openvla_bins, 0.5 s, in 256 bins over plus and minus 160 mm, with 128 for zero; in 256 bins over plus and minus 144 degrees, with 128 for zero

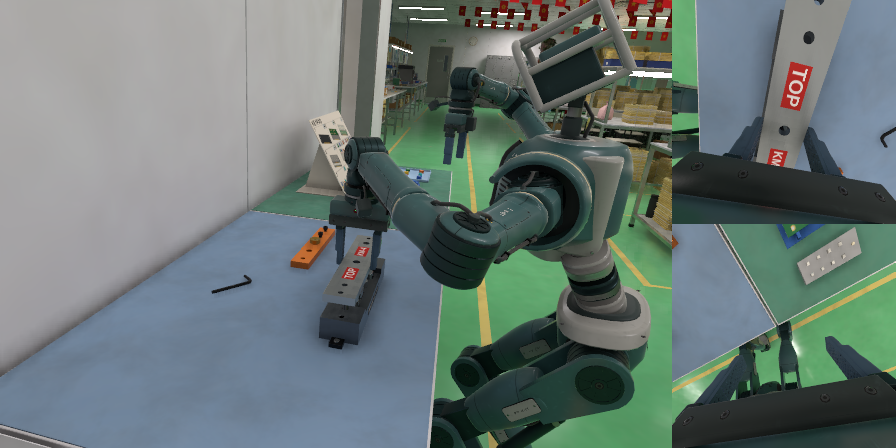R 331 -189 1299, -5 94 33, 50 -26 83, 110. L 41 70 905, -6 94 32, -97 -13 21, 56. Base. Camera 458, 5 -94 -33

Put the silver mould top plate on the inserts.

128 128 128 128 128 128 255 131 133 135 128 128 128 106 128 128 128
